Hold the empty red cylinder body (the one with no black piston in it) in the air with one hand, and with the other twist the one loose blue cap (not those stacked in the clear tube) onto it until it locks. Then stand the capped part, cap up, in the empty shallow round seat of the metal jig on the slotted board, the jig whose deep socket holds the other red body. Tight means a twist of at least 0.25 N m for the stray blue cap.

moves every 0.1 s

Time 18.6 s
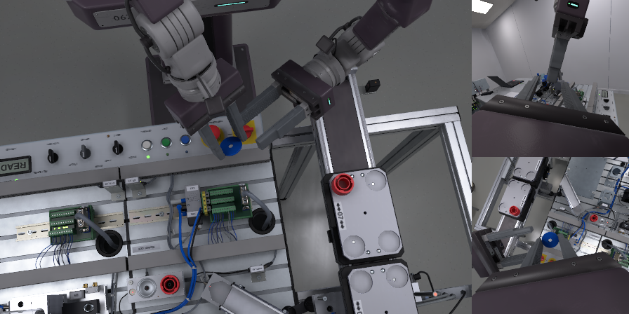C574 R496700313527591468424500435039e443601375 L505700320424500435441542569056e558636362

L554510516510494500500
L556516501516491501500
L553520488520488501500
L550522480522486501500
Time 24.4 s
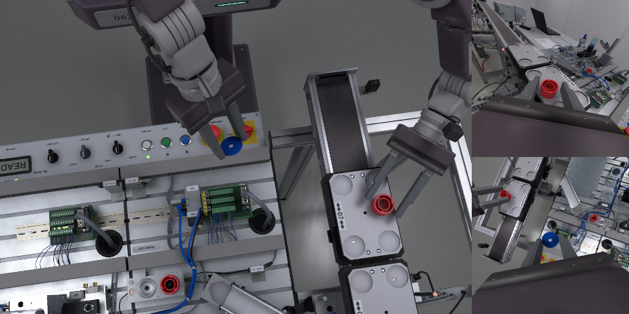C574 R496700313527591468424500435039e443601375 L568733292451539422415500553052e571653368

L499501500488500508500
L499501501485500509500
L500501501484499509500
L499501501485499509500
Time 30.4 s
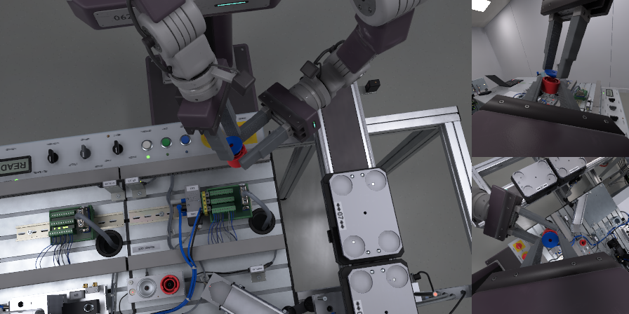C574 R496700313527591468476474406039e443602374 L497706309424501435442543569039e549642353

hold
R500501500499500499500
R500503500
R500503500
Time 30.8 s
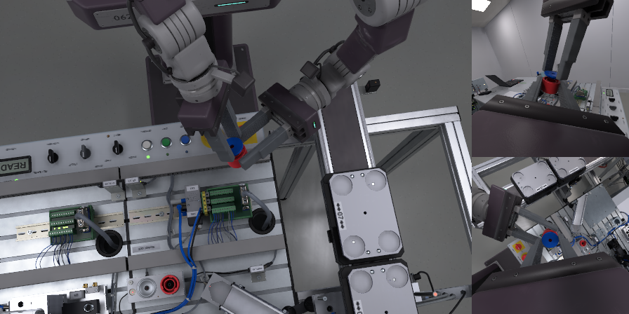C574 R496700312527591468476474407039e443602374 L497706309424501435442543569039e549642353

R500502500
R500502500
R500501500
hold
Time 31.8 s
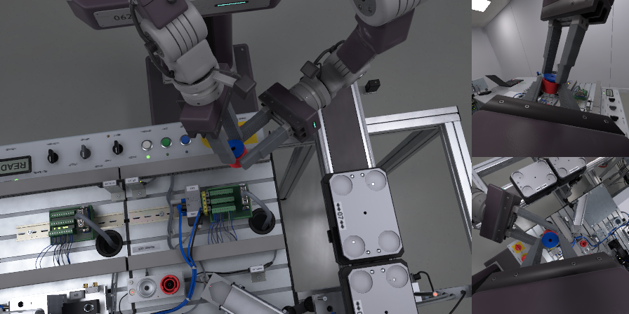C574 R496702312527591468475474407039e444602373 L497706309424501435442543569039e549642353

R500501500502507497500
R500501500502507497500
R500502500502506498500
R499502500502506498500
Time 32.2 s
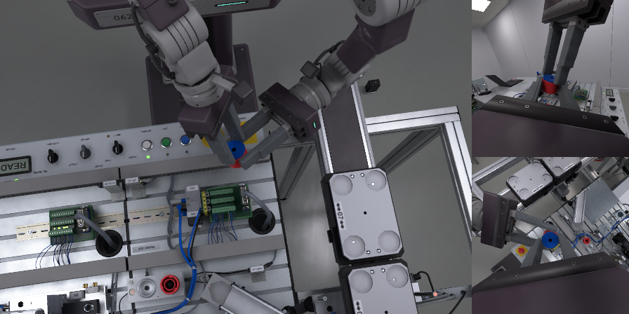C574 R497703312527591468465478409039e445603373 L496706309424501435442543569039e549642353

R499501501502507497500
R499501501501507497500
hold
hold
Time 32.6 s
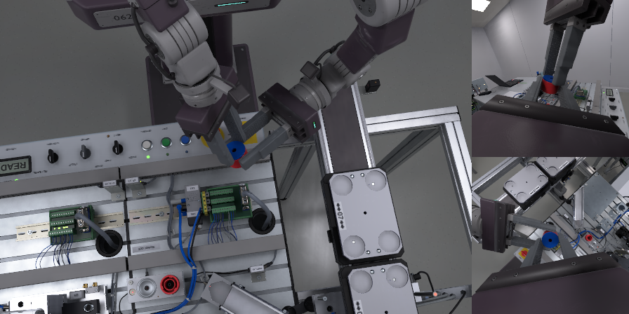C574 R497703312528590467457481412039e445603373 L497706309424501435442543569039e549642353

hold
R499500501504513496500
R499500501508526491500
R499500501511538487500
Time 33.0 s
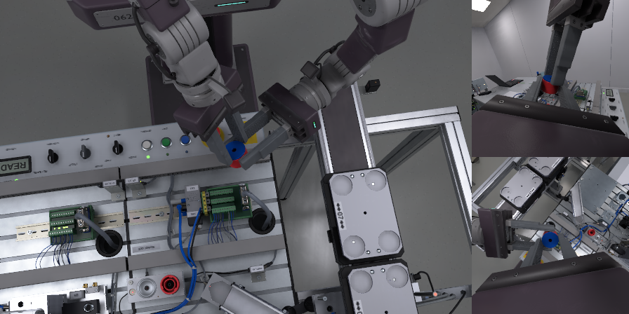C574 R497703312527590467441489420039e445603373 L497706309424501435442543569039e549642353

R499500501513546484500
R499499501515550482500
R499499501515552481500
R499499501516553481500
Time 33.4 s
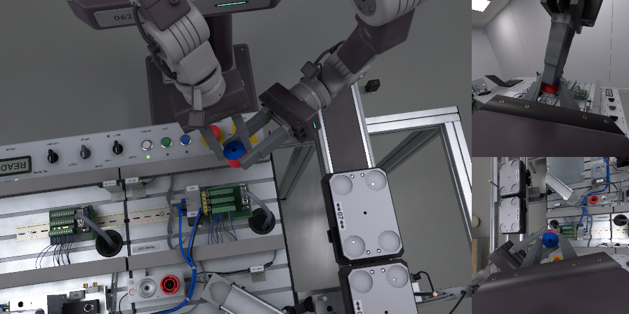C574 R497703312527591467405520477039e445603373 L496706309423501436442542570039e549641353

R499499501515553481500 L499499501
R499499501515551482500
R499499501513545484500 L499499501499498500500
R499499501508529490500
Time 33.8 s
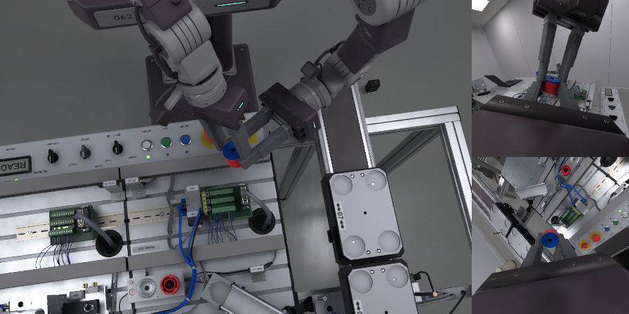C574 R497703312527591468422540548039e445603373 L496706309423501436442543570039e549641353

R499500501503512495500
hold
hold
R499499501500501500510
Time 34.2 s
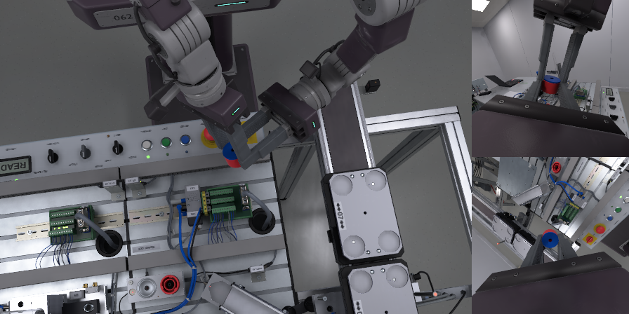C574 R497703312527591467428541556039e445603373 L496706309424501435442543569039e549641353

hold
hold
hold
R499499501500498501500
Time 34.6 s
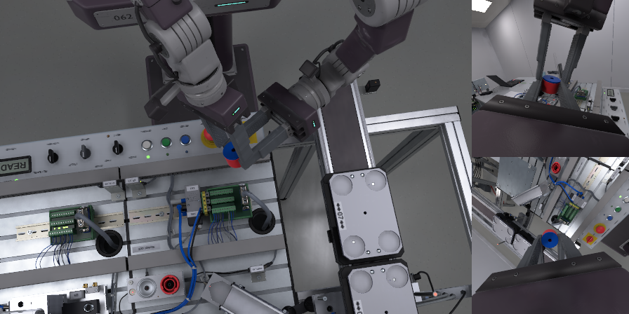C574 R497703312527591467429541557049e445603373 L496706309424501435441543568039e549642353

R498499501496484505500
R498498501491469511500
R498498501488461514500
R499499501488459514500
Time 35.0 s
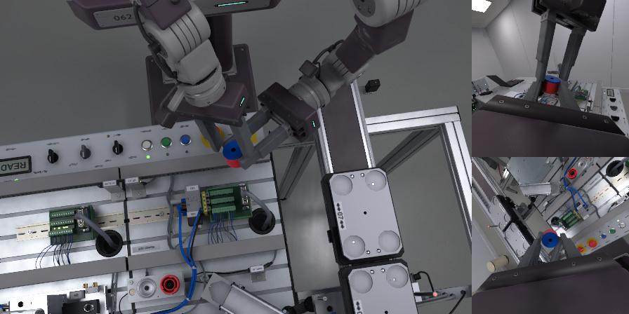C574 R497703312527591467409535522049e445603373 L496706309424501435441543569039e549642353

R499500501488460514500
R498500501488460514500
R498499501488460514500
R499499501489462514500 L499499501501501501500
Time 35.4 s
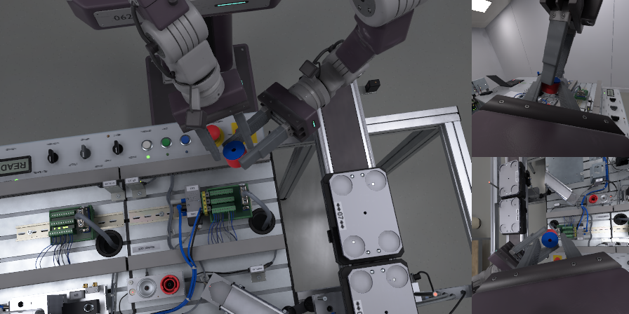C574 R497703312527590467406517469049e445603373 L496706309424501435441543569039e549642353

R500499500492474510500 L499499501506501505500
R501500498496488505500 L500499500511500509500
R501500497498495502500 L500499500514500511500
R502500498499496501500 L499500501515500512500
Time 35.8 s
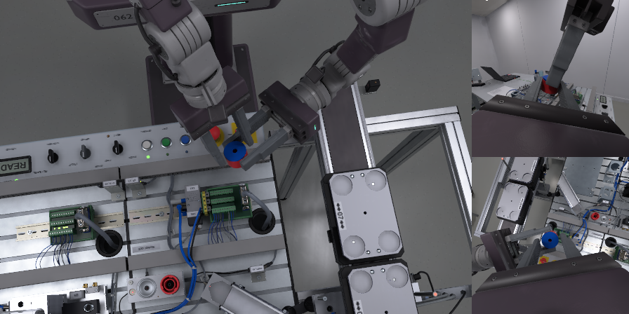C574 R497703311527591467421502439049e445603372 L497706309424501435438526574039e549641353

R501500499500496501500 L498500501514500512500
R501500499500497501500 L498499501512500510500
R500500499500498501500 L499499501508500507500
R500499500499498500500 L499499502505500504500
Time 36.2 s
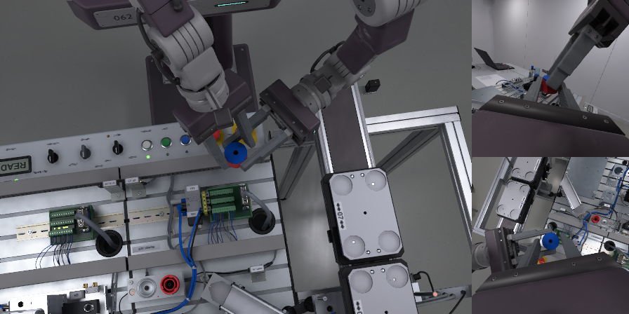C574 R498703310527591468423500436049e446604371 L496706309423501436436504576039e549642353

L499499501503500502500
R499499501500500500460 L499499501
R499499501500500500460
R499499501500500500460
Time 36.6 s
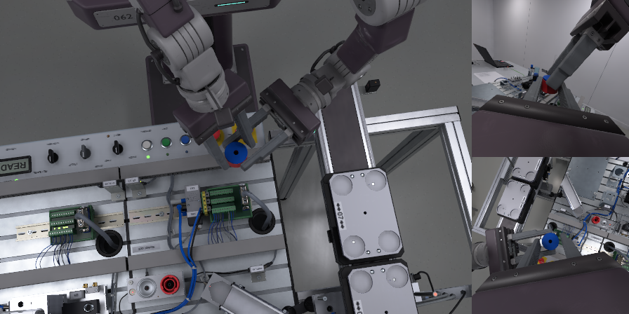C574 R498703310527591468424500435040e446604371 L496706309423501436436501577039e549641353

R499499501500500500460
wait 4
L499499501500500500531
hold
hold
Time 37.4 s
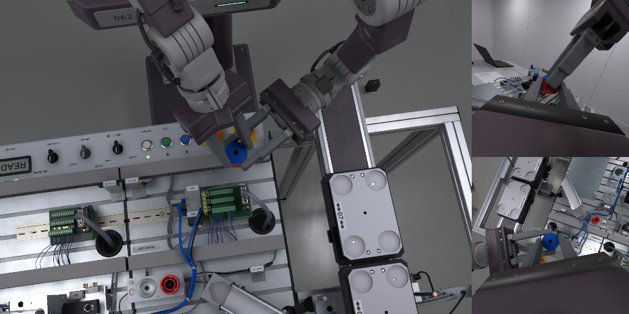C574 R498703310527591468424500435039e446604371 L496706309423501436436500577039e549641353

hold
hold
hold
L502499504
L508499508
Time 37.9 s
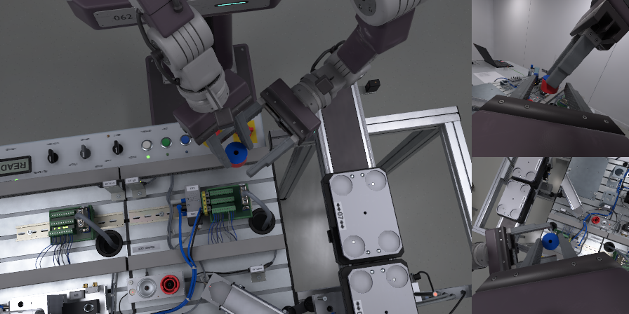C574 R498703310527591468424500435039e446604371 L497706310424501436436500576070e549641353

R494499497 L514499513
R485499490 L520499518
R474503480500502500500 L524499522
R465508470500505500500 L526497523
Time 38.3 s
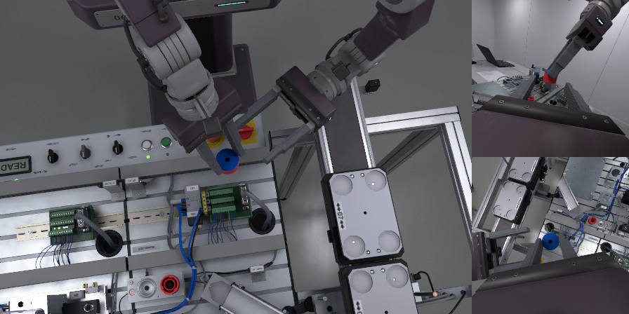C574 R495703307527591468424500435039e444604369 L504706315424501435435501576070e558641359

R460514464500508500500 L527495523
R458520461499512500500 L527492522
R458524461499514501500 L524491520
R458526461499515501500 L521491518
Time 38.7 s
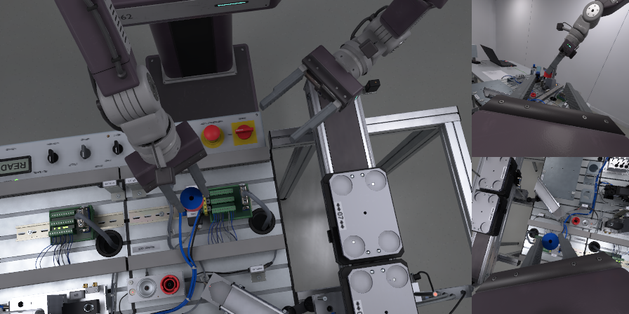C574 R477712289522591465415501447039e441609358 L517703326424501435435501576070e568639371

R458526461499515501500 L517492515
R458526460499515500500 L512494511
R459528460499515500500 L507496507
R461531461499515501500
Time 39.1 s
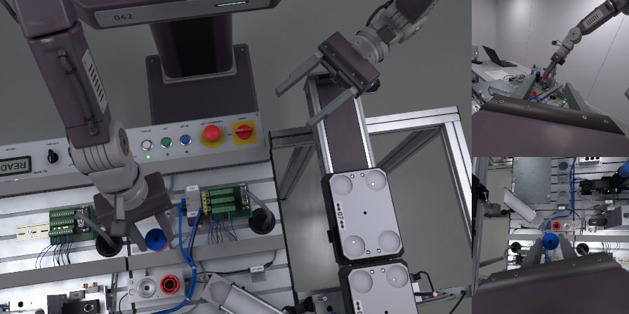C574 R462722274515591462407501464039e437620345 L522701330424501435435501576070e571637377

R467536463499513501500
R475543466499510500500
R484545473498506500500
R494542481
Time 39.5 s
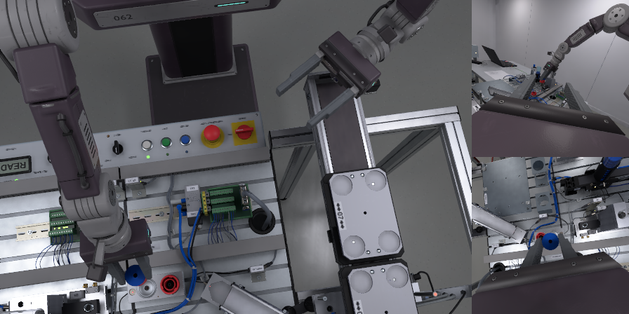C574 R450741258508591460402501480039e435637333 L523701330424501436436500576070e571637377

R500535488
R501527492
R501517496
R500507499
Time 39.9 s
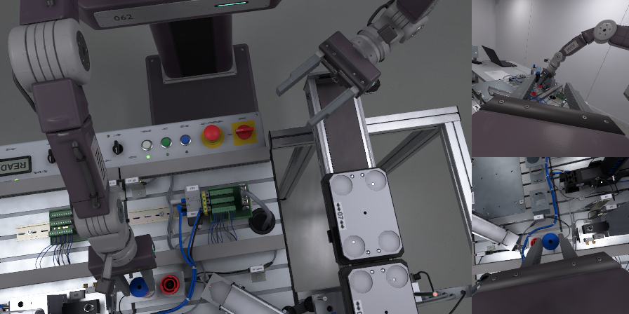C574 R450753254508591459402500481039e435649330 L523701330424501436436500576070e571637377

hold
R500499501
hold
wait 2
R499506501
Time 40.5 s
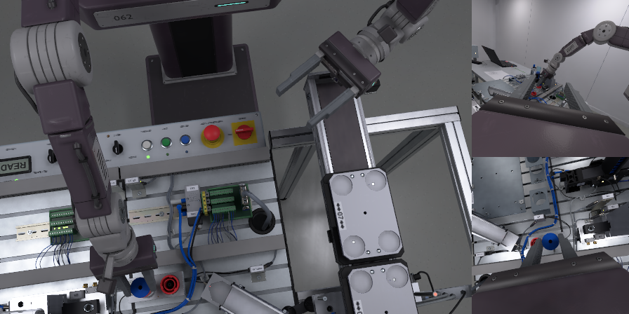C574 R450753254508591459402500481039e436650329 L523701330423501436436500577070e571637377

R499514501
R499519501
R499520501
R499516501
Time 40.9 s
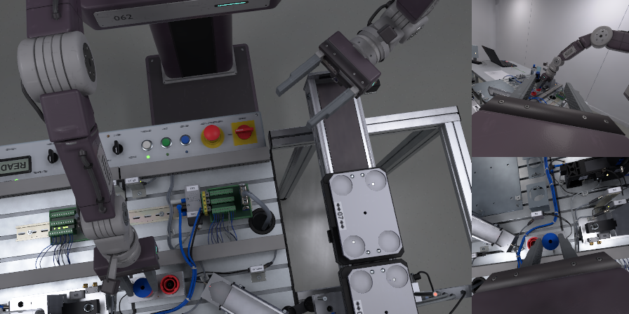C574 R450761253508591459402500481039e436656328 L523701330423501436436500577070e571637377

R499512501
R499507501
R499505501
R500503501
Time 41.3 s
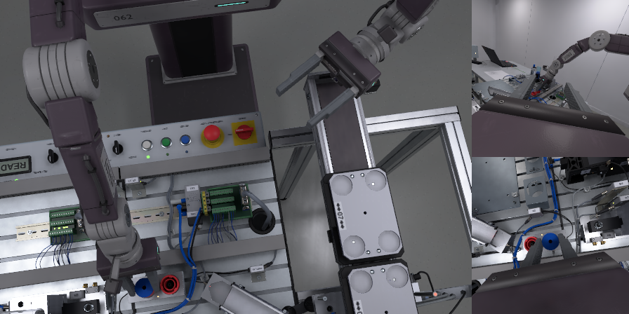C574 R450765254508591459402500481039e436660328 L523701330423501436436500577070e571637377

R500502501
R499501501
hold
hold
hold
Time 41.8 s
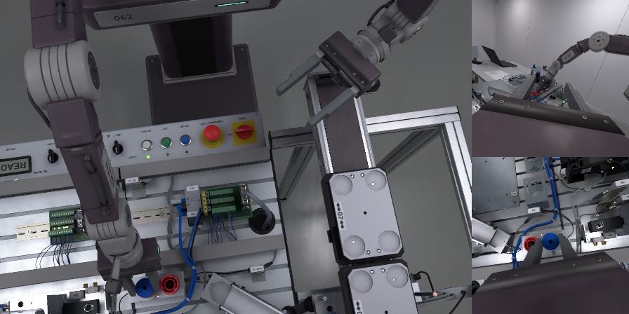C574 R450766254508591459402500481039e436660328 L523701330423501436436500577070e571637377

R499499501500501500510
R499499501500501500508
R500499501500500500500
hold
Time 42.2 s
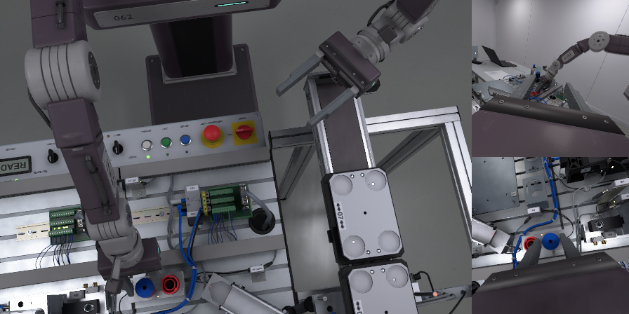C574 R450766254508591459402500481047e436660328 L523701330423501436436500577070e571637377

R499495501
R499486502
R498475505
R498467509
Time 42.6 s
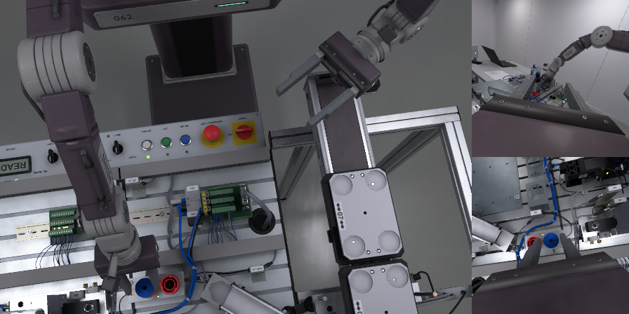C574 R450760254508591459402500481047e436655328 L523701330423501436436500577070e571637377

R497462513
R497459516
R496461517
R496467515
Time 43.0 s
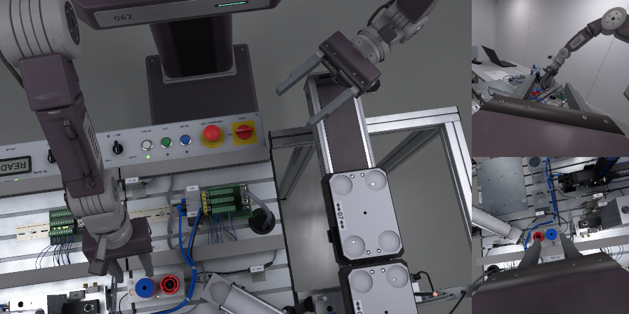C574 R449743261508590458402500481047e435638333 L523701330423501436436501577070e571637377

R497474512
R498480509
R498487506
hold
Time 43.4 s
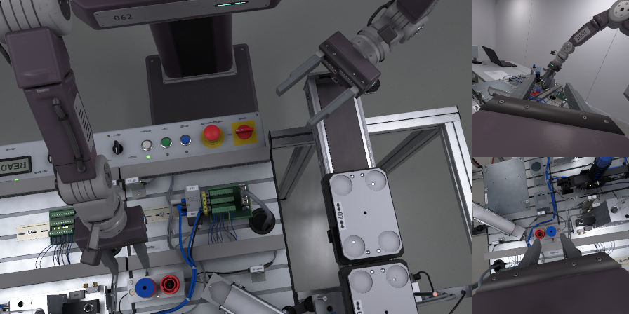C574 R448735264508591459402500481047e434630337 L523701330423501436436500577070e571637377

hold
hold
hold
hold
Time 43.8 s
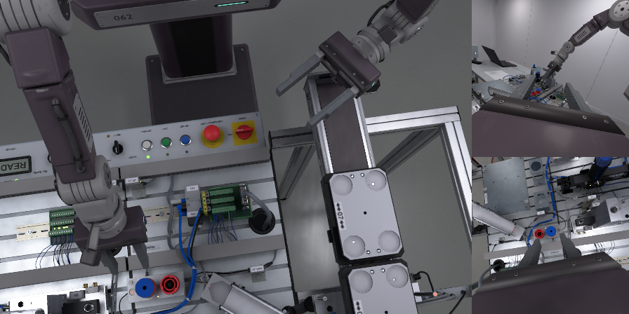C574 R448736264508591459402500481047e434630337 L523701330423501436436500577070e571637377

hold
hold
hold
hold
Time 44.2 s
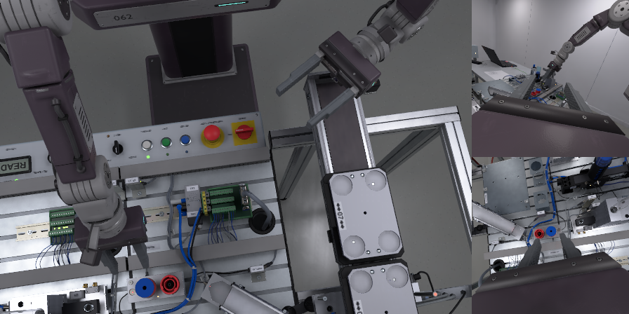C574 R448736264508591459402500481047e434630337 L523701330423501436436500577070e571637377

done
